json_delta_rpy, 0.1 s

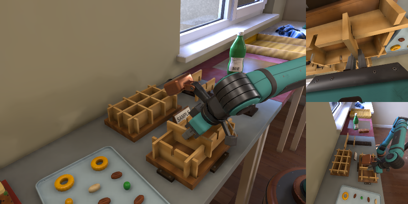R 346 698 1048, 56 10 -82, -18 98 0, 8. Camera -42 1106 1488, 70 -51 -50, -60 -80 -4

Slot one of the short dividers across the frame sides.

{"arm": {"position": {"x": 0.0, "y": 0.0, "z": -2.4}, "grip": 0.00}}
